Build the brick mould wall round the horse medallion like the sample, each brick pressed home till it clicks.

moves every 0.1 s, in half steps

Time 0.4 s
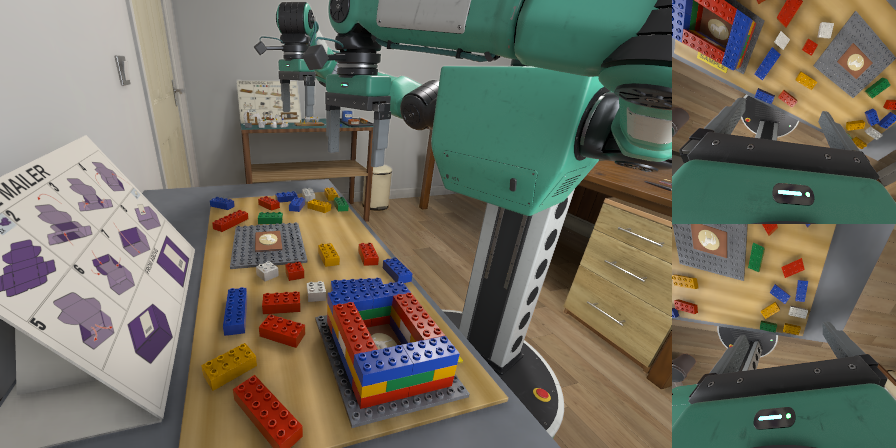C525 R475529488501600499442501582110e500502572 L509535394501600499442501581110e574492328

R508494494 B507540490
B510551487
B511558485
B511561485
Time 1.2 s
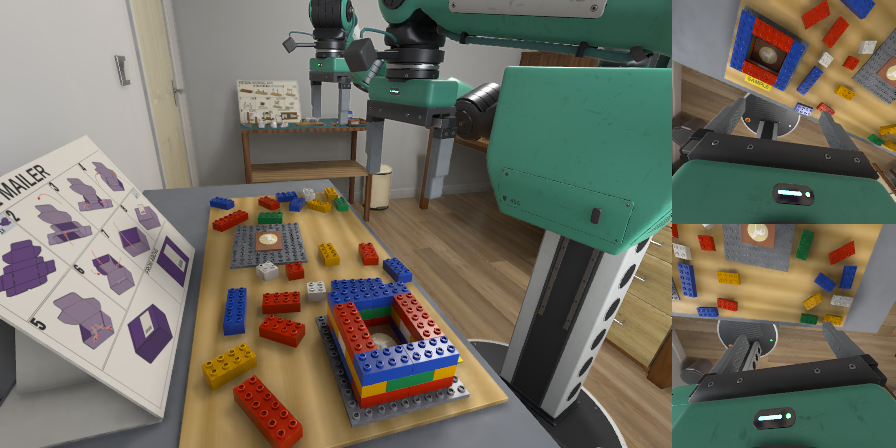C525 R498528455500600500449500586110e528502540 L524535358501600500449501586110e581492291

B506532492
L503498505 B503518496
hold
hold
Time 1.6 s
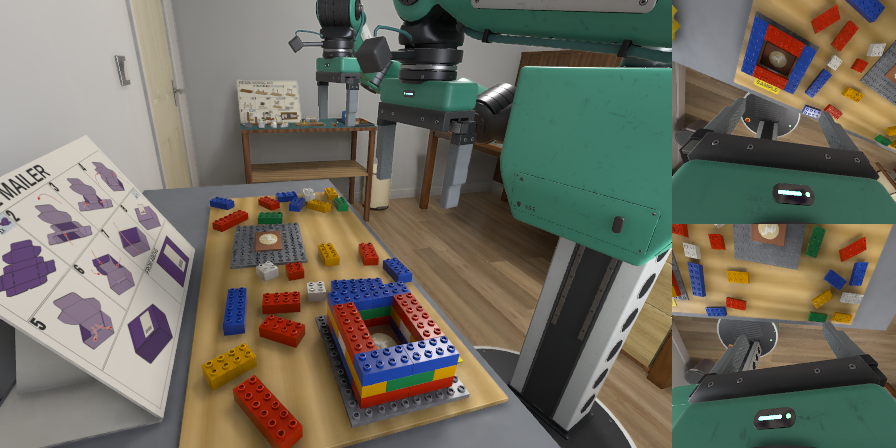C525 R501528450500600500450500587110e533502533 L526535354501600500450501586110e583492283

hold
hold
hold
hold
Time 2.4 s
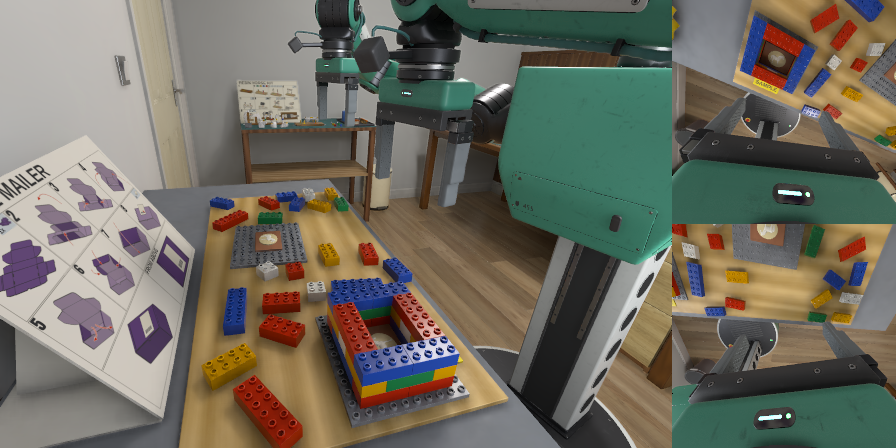C525 R500528451500600500450501587110e533502533 L526535354501600500450501586110e583492283

R501502484500504500460 L507498495
R496510465500508500460e480478478 L510498492
R489520437500514500460e463468461 L517498485
R485530414500520500470e453454445 L522500478
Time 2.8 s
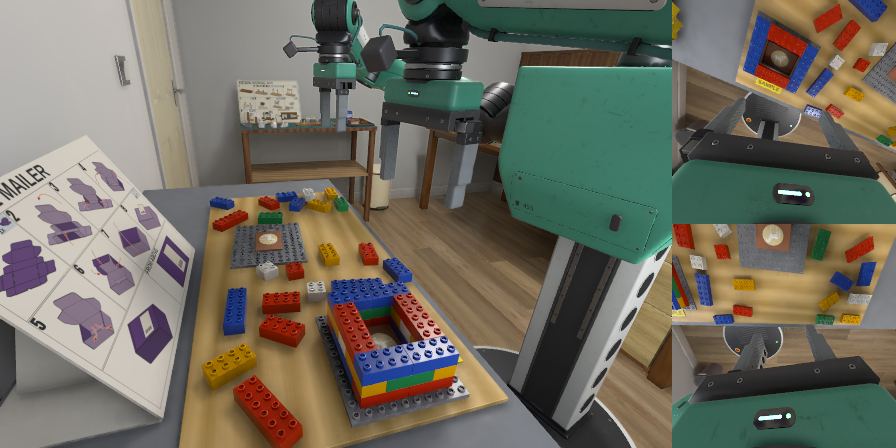C525 R499530444501600500455500589064e529498529 L527535353501600499449501586110e584492281

R482536399500524500500e450440430 L527500473
R483538395500524502500e450438420 L532498469
R483538395498524502500 L534498470
R482538397498524502500e444468408 L534498470
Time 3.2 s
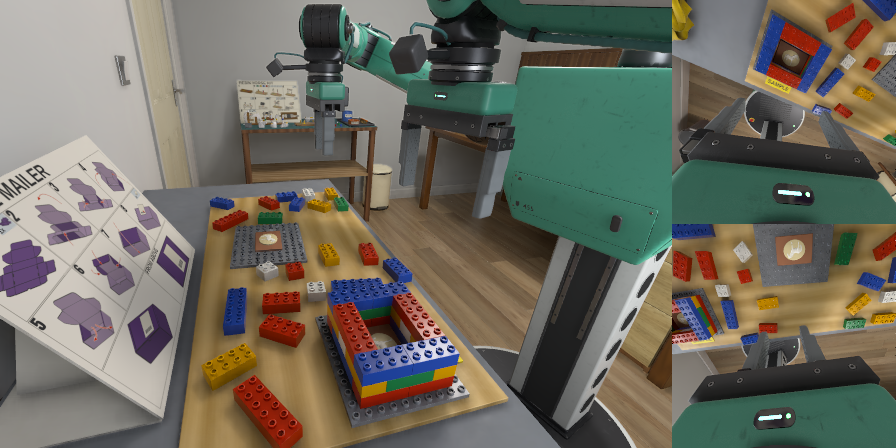C525 R494540420500600500473500596046e518486512 L534536346501600500450501586110e590492275

R480540397498526500500e444480404 L532498469
R480540397498524500500 L532498469
R481538395500524502500 L532498469
R483536395500524502500 L532498469
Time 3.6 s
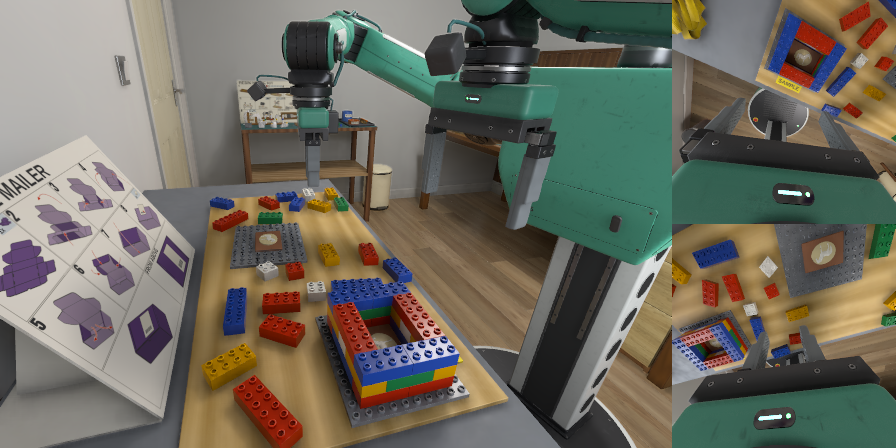C525 R490547401501600500488500599046e508482491 L539536340501600500450501586110e597493270

R483538395498526502500e467486390 L534498470
R480538397498526502500 L534498470
R480538397500526502500 L532498469
R480538397500524502500 L532500469
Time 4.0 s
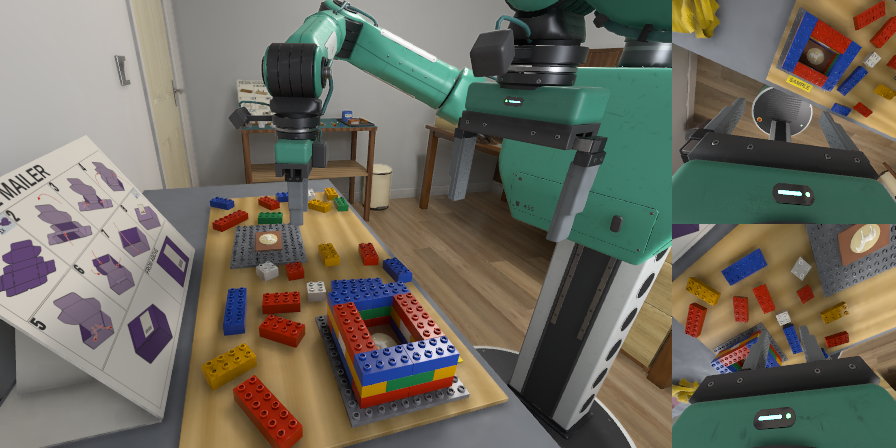C525 R485557377500600501509499600046e501480468 L547535333501600500450501586110e604495264

R480540399498524502500 L532500469
R481544403498524500500 L532498469
R484558412500526500500e492530397 L532498471e538502481
R485570424500524502500e495536406 L532498471
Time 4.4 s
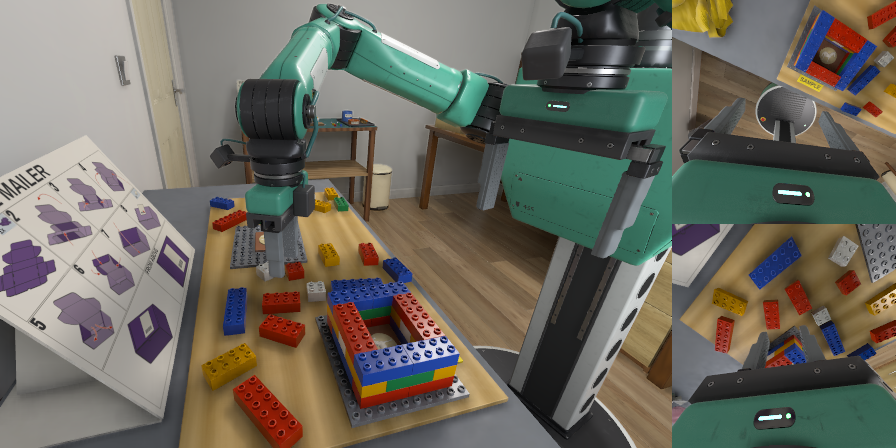C525 R481569357501600501527499596046e498485446 L553536326501600500450501586110e612496259

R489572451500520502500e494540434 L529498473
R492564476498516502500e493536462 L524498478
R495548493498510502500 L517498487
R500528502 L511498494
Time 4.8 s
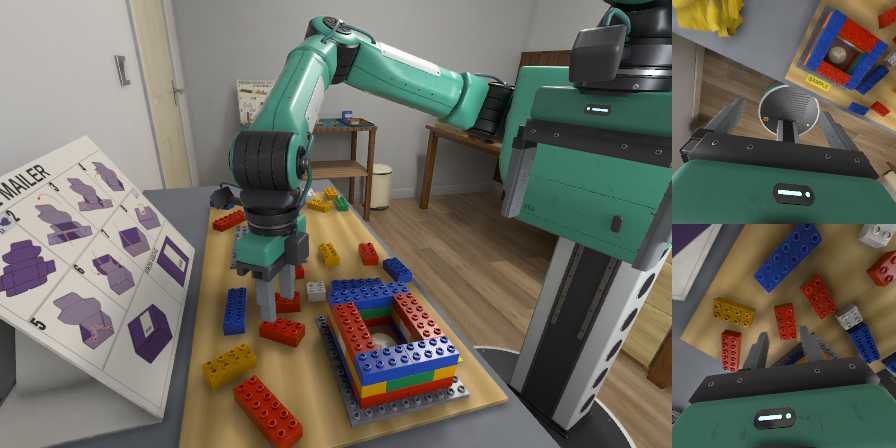C525 R479580351500600500535500594046e497492437 L557536322501600500450501586110e619496256

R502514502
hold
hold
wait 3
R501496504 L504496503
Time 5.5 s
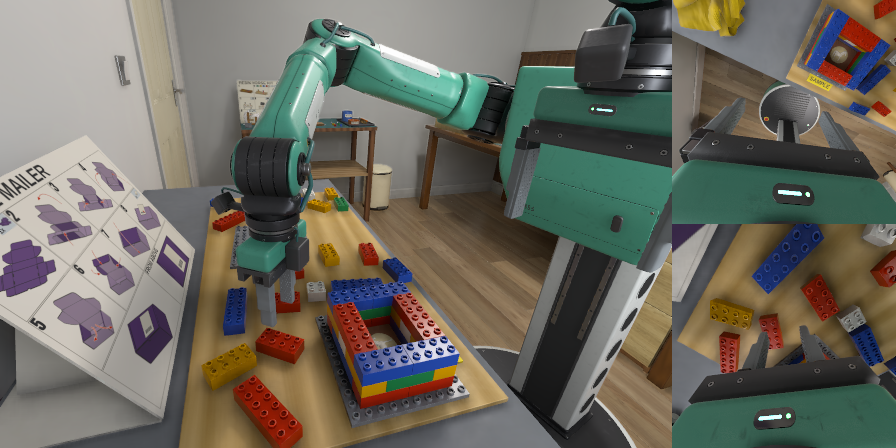C525 R479582351500600500536500593046e497493436 L558536322501600500450501586110e619497256

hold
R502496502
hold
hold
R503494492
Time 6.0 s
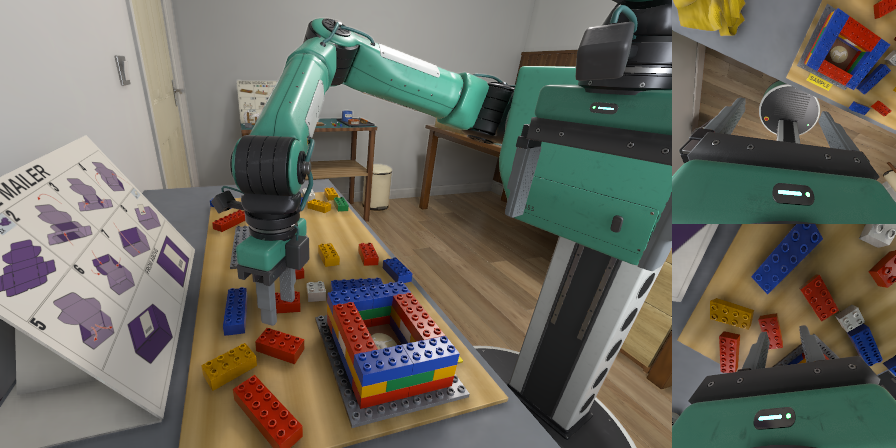C525 R479582352500600500536500593046e497493437 L558535322501600500450501586110e619496256

R506492481500502500500
R508504469502504502500
R507518465
R504522476
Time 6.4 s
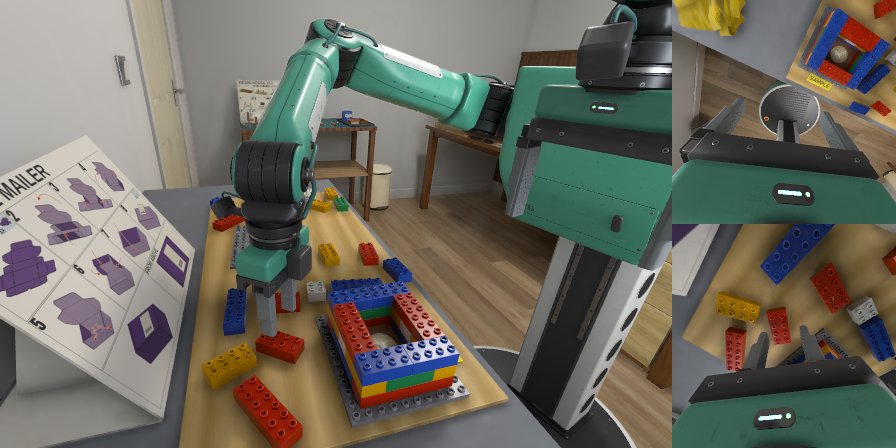C525 R480583346499600501537500593046e498494431 L558535322501600500450501586110e619496256

R501518492
R502510502
hold
hold
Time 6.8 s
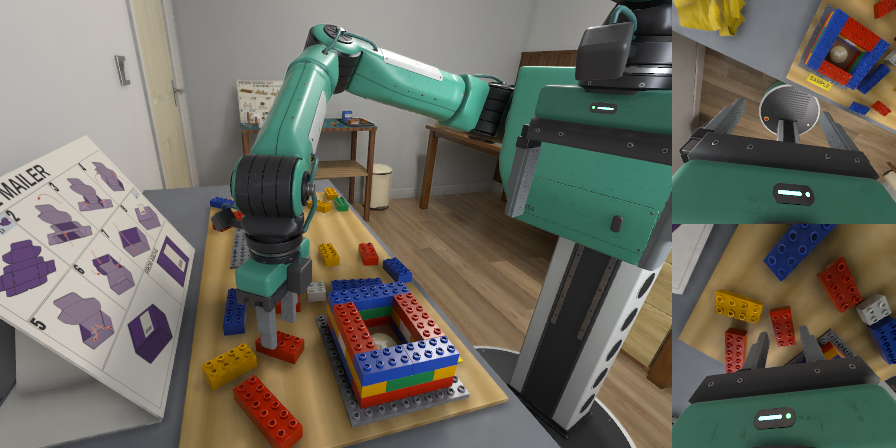C525 R481586345499600501537500593046e498496429 L558535322501600500450501586110e619496256

hold
R502514502
R502528502
R502530502
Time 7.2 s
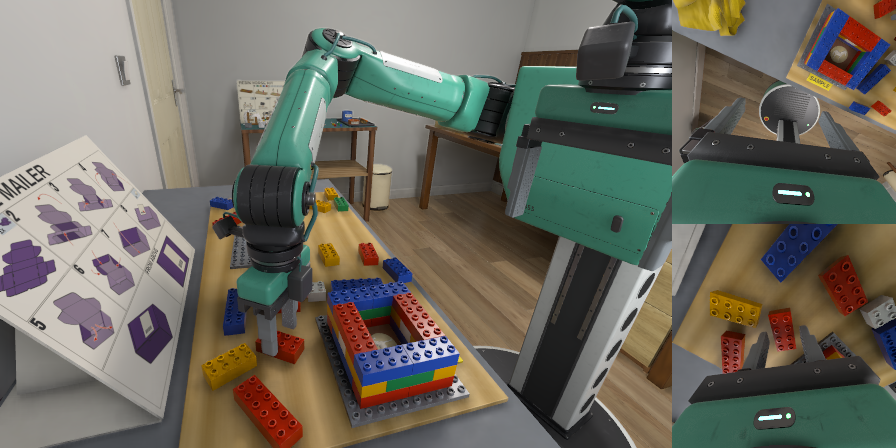C525 R481590345499600501537500593046e498498429 L558535322501600500450501586110e619496256

R500518500500500500460
R500508500498500500460
R502504502498500500463
hold
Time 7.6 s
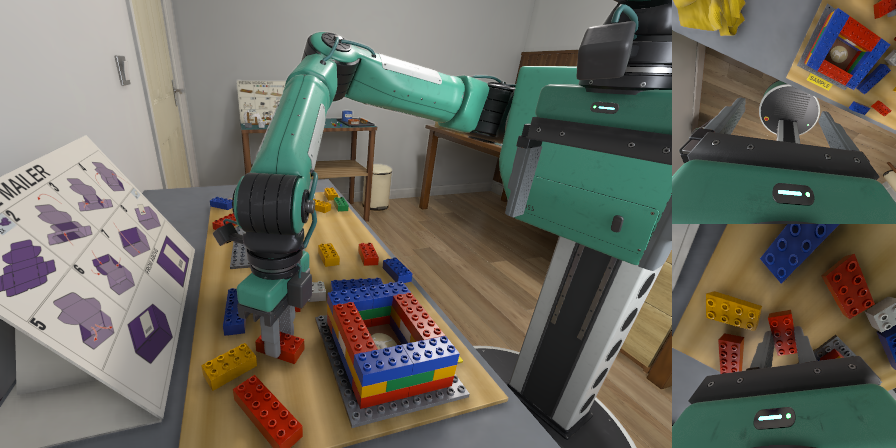C525 R480591345499600500537500593030e497499428 L558535322501600500450501586110e619496256

hold
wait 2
R502488502
R501470508
R499448528500492500500e501470529
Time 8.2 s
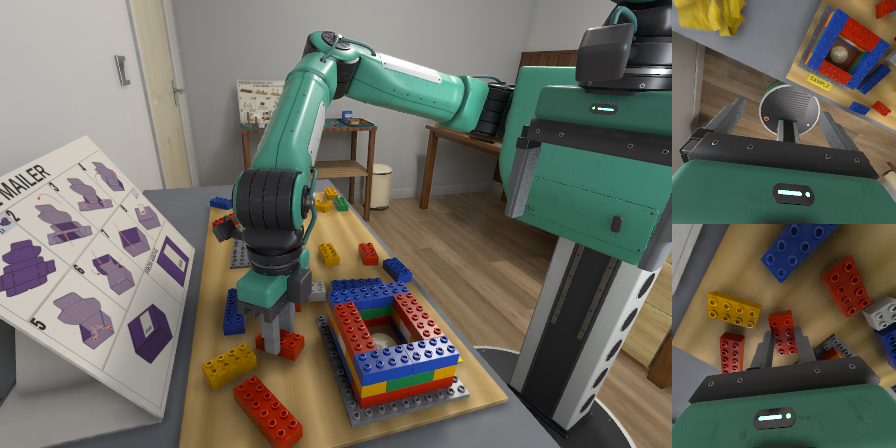C525 R480589345499600500537500593030e497498430 L558535322501600500450501586110e619497256

R496438554500482500500e498462553
R493450582500478500500e494470576
R490472600500476500500e493482592
R488490608502476500500
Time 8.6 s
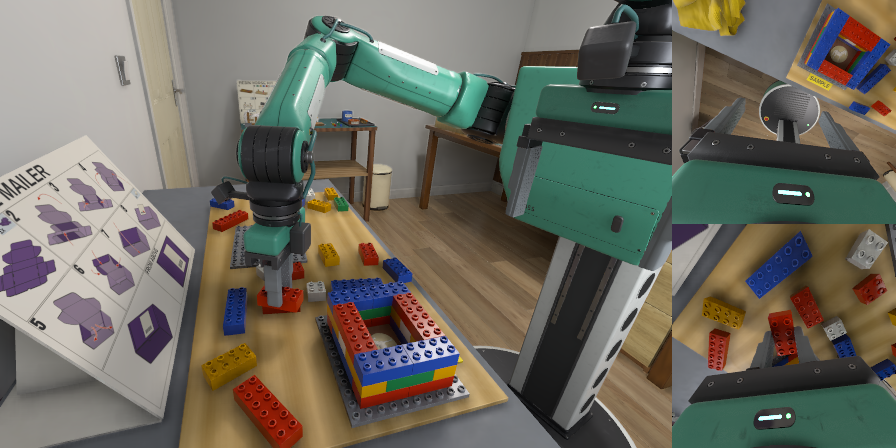C525 R479580357499600500525501597030e497491445 L558535322501600500450501586110e619497256

R488494608502476500500
R489496606502476498500
R489496606500476498500
R490496608500476500500e507530607
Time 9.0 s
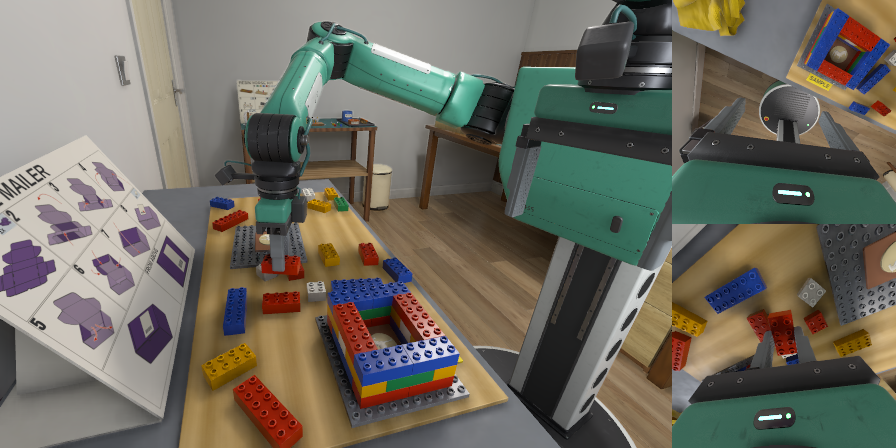C525 R476579383499600500505500600030e497491467 L558535322501600500450501586110e619497256

R488496608500476500500
R489500606502476500500
R490508598502478500500
R494520578502482500500e518536570
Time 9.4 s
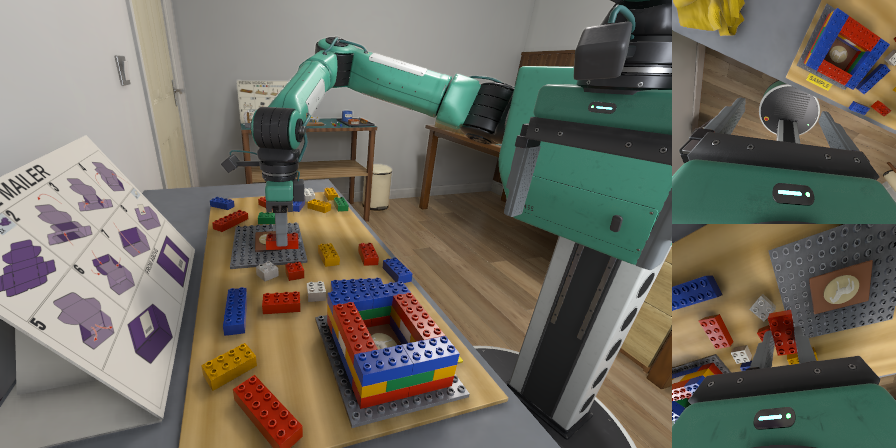C525 R474580405499600500488500599030e501497489 L558535322501600500450501586110e619497256

R496530554500486500500e509542542
R497530526
R501522508
R502512500
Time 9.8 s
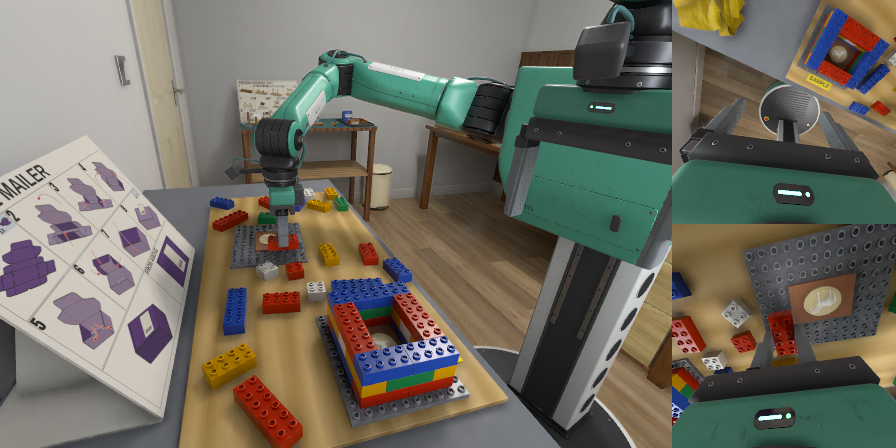C525 R473586412499600500482500598030e502503496 L558535322501600500450501586110e619497256

hold
hold
hold
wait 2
R503498496
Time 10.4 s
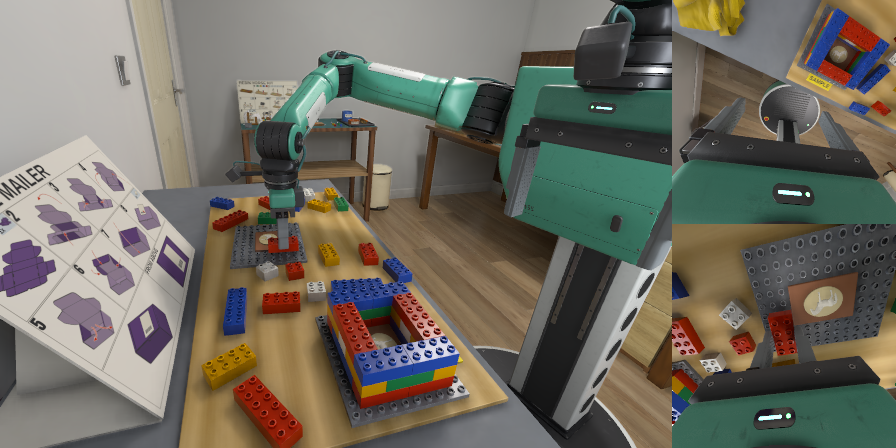C525 R473587412499600500482500598030e502503496 L558535322501600500450501586110e619497256

hold
hold
hold
R504504501500498500500
R504510501
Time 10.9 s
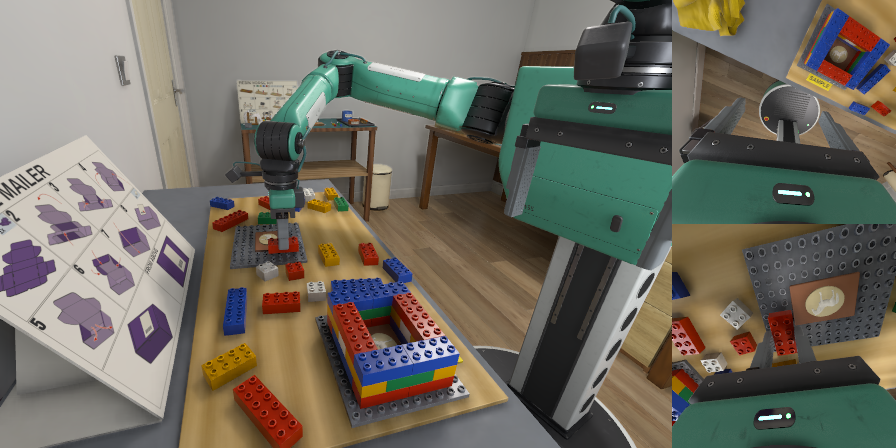C525 R473587412499600500481500598030e502503495 L558535322501600500450501586110e619497256

R504516501
R502516500
R502510500
R502506500500500500500
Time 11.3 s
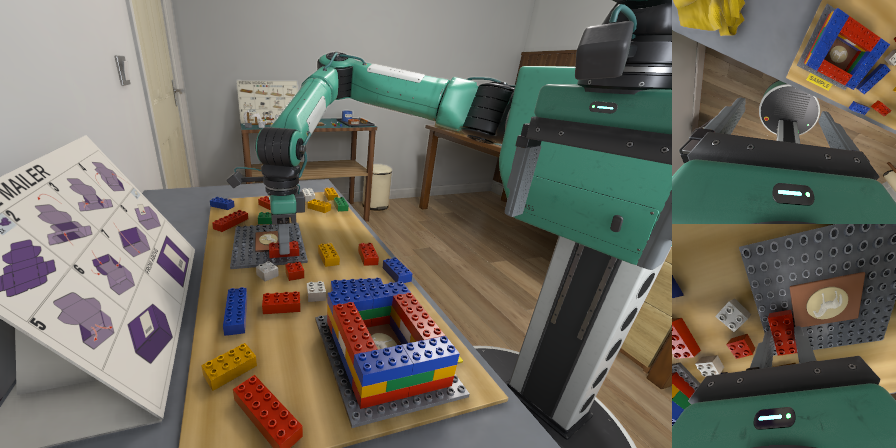C525 R473589412499600500481500598030e502504495 L558535322501600500450501586110e619497256

hold
hold
R502516500
R502528500
R502532500
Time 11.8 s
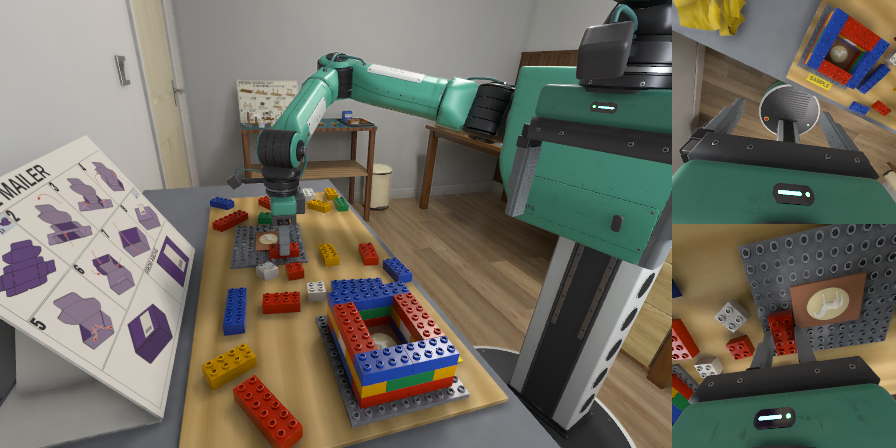C525 R473590412499600501481499598030e501505495 L558535322501600500450501586110e619497256

R502534500
R502536500
R502534500
R502520500
